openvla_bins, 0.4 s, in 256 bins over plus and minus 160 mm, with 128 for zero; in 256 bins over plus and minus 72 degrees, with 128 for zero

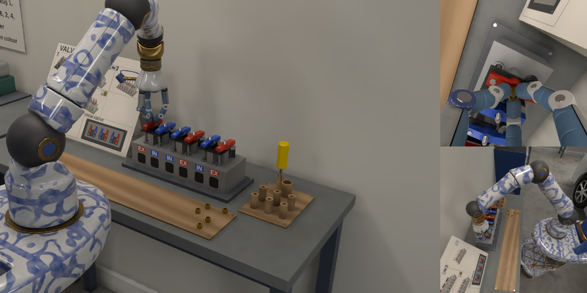R -202 -87 1556, -4 90 43, 58 -33 75, 7, tips 0 -12 146, 10 5 146, -10 6 146. Base. Camera 737, 4 -90 -43

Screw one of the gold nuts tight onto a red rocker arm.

128 128 127 124 209 166 0 128 128 128 128 128 128 128 128 128 128 128 128
